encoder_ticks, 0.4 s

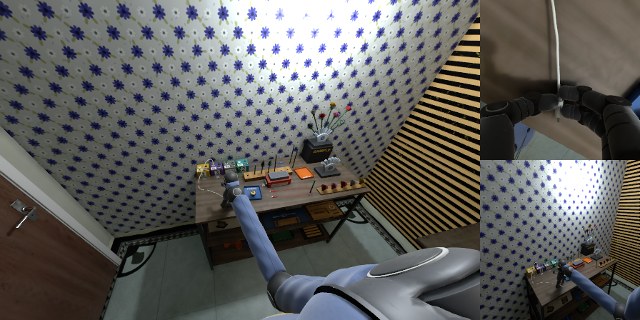R joints 13 1 -6 98 6 -104 68, 766 -200 19, 12 0 -99, 37 -93 5, 1, tips 0 -14 158, 15 6 160, -15 12 160. Torso joints 931. Base. Head -20 38. Camera 137 -34 899, 74 -27 -62, -34 -94 0
2197,2061,1981,3158,2117,870,2822,1,0,-14,158,15,6,160,-15,12,160,931,0,0,2048,1819,2482

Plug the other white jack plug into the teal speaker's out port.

2178,2124,1934,3204,2189,1102,2923,0,0,7,145,15,-12,149,-15,-5,150,931,0,0,2048,1819,2483
